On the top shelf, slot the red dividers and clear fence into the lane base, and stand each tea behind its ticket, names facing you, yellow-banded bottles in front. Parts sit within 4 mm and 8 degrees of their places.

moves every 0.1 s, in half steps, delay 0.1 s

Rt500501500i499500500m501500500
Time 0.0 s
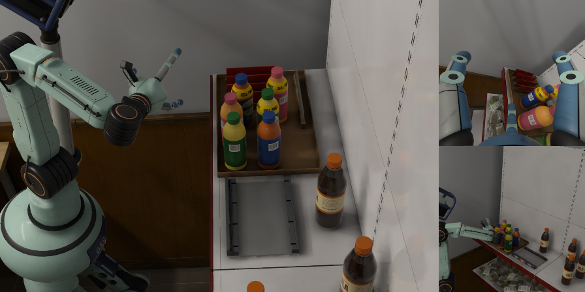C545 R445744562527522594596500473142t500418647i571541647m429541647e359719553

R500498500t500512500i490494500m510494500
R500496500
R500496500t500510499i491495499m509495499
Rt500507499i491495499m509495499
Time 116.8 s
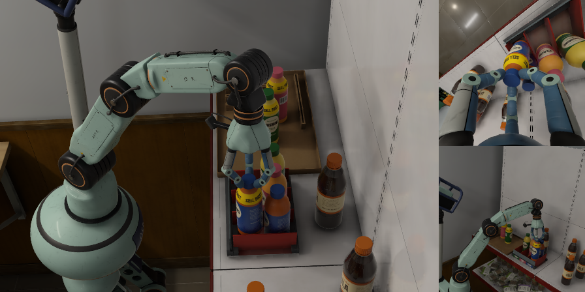C545 R498747472498597478588512546025t500480646i518511646m483510646e430722525

R498524502
R498520502
R498516500
R498512500
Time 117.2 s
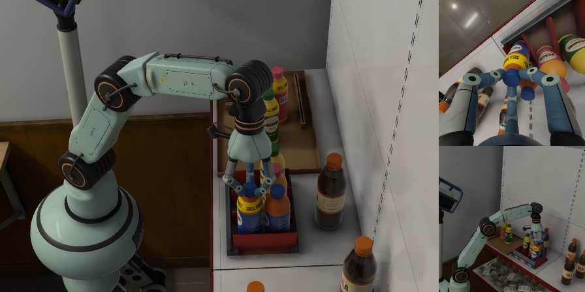C545 R498752472498597478588512546025t500480646i518511646m483510646e428720527

R498512500
hold
hold
R502502500t499525486i469480476m527482481
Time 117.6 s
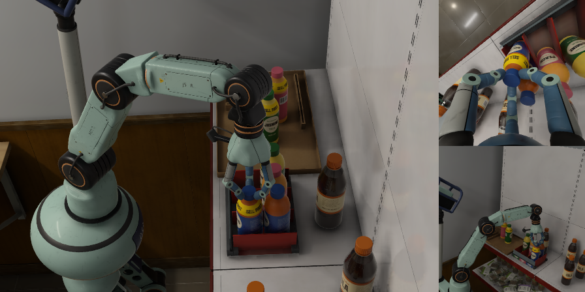C545 R497754472498597478588512546025t500480646i518511646m483510646e427720527

hold
R500498500
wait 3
R500500500t499522489i473483481m524485485
Rt500510496i488492494m511493495
Rt500499500i501500500m499500500
Rt500497500i502501500m498501500
Rt500496500i503502500m496502500
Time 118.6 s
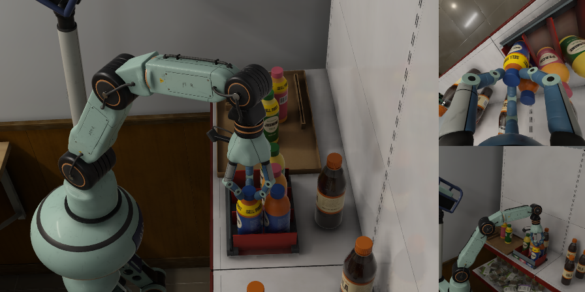C545 R497754472498597478588512546029t500477646i520512647m482511646e427720527

Rt500495500i504502500m494503500
Rt500495500i505502500m494503500
Rt500497500i503501500m496502500
Rt500499500
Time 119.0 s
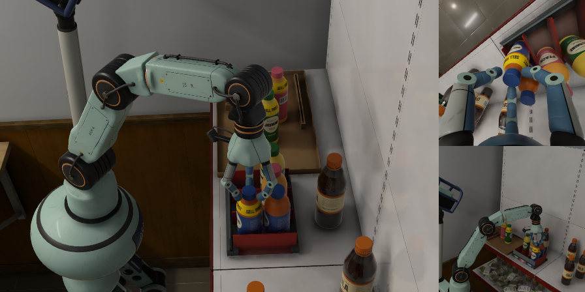C545 R497754472498597478588512546041t500471646i525514647m475514646e427720527

hold
hold
R500486500t500498500i502501500m498502500
R500470500
R501464504500502500500
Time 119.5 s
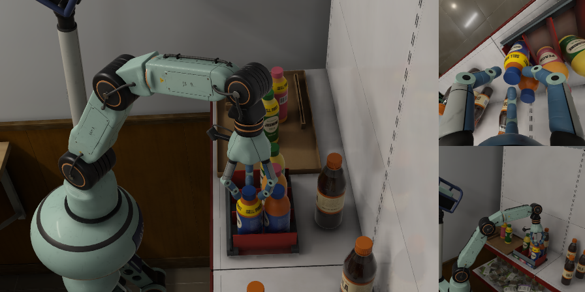C545 R497751472498597478588512546044t500470646i526515647m474515646e428721526

R505466513500506498500
R509478533499514496500
R511490553499522494500
R516494578498530492500
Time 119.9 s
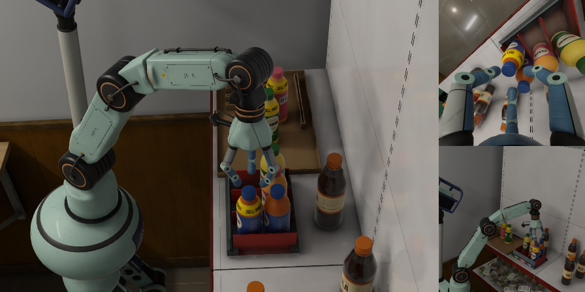C545 R499746479499597477593510536045t500469646i527515647m473516646e429720528

R519494596498538488500
R523496606499544486500
R524498609501548484500
R523500607501548484500
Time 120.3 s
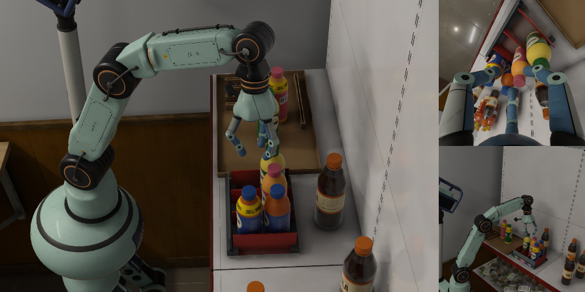C545 R503745501501597476600500505045t500469646i527515647m473516646e426718537

R524500609501548484500
R522500610501548484500
R522500610501546484500
R523500607503544483500
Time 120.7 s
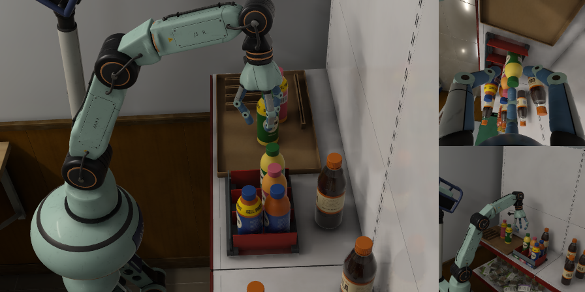C545 R508745525504597474595488470045t500469646i527515647m473516646e425717544

R524500609503544483500
R524500609503544483500
R524502609503542483500
R524504609505542483500
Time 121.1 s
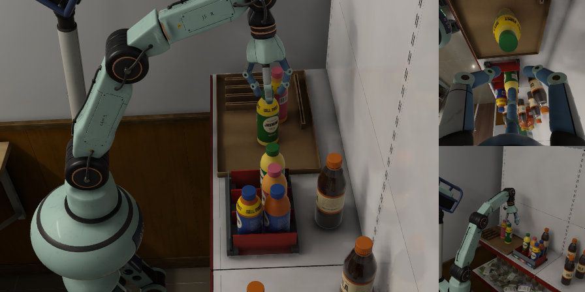C545 R513745548508596474578477442045t500469646i527515647m473516646e430719551

R522504610505542483500
R521508604505540483500
R518510592505538485500
R516508568506530487500
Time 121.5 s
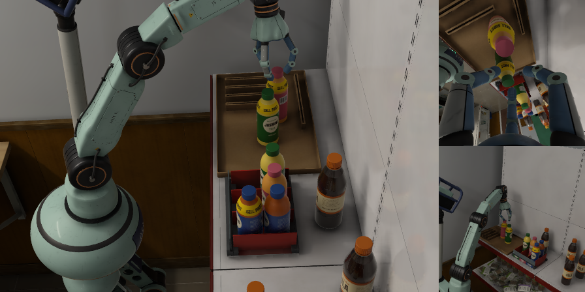C545 R517746571512596473553471421045t500469646i527515647m473516646e437725561

R511506545504518491500
R504504522503510495500
hold
R500500500
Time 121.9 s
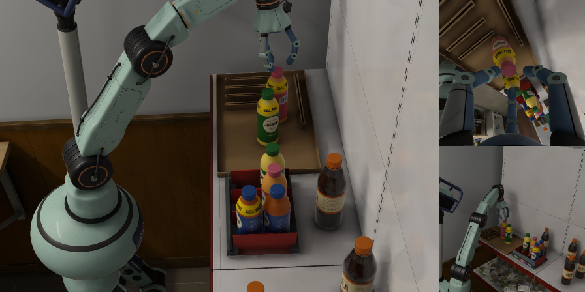C545 R519747577514596474544471415045t500469646i527515647m473516646e439726564

hold
R500502500
R500510498
R500518498
R500522498
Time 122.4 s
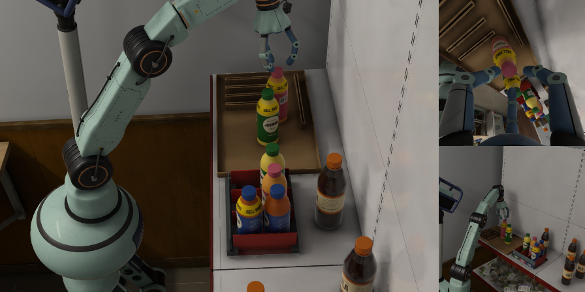C545 R519749577514596474545471415045t500469646i527515647m473516646e437725563

R500524498
R500522500
R500518500
R500512500
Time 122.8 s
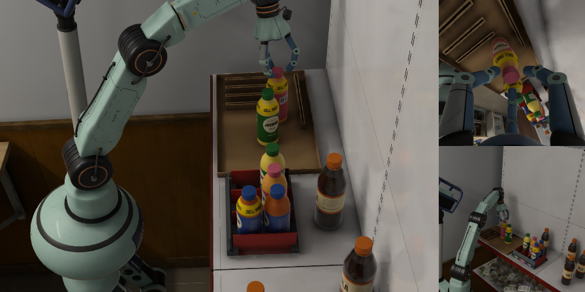C545 R519754576514596474545471415045t500469646i527515647m473516646e435724562

R500504500
hold
hold
Rt500505500i496498500m503498500
hold
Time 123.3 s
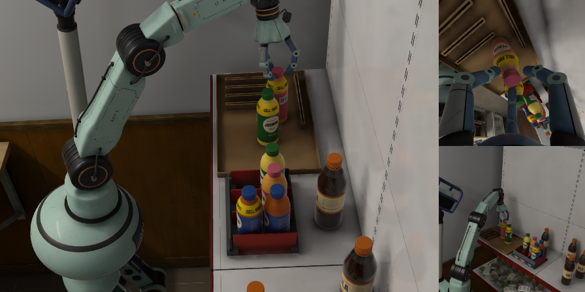C545 R519754577514596474545471415045t500470646i527515647m473516646e435723562

Ri496498500m503498500
Rt500505500i496497500m503498500
Ri496497500m503498500
Rt500504500i496497500m503498500
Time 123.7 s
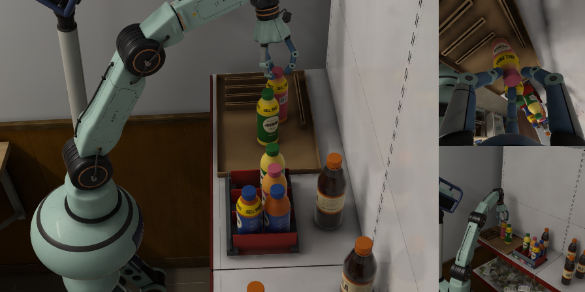C545 R519754577514596474545471415034t500476646i522512647m477513646e435723562

Rt500499500i495498500m503498500
Rt500499500i500500499m503498501
Rm503498501
Ri501500500m504497500
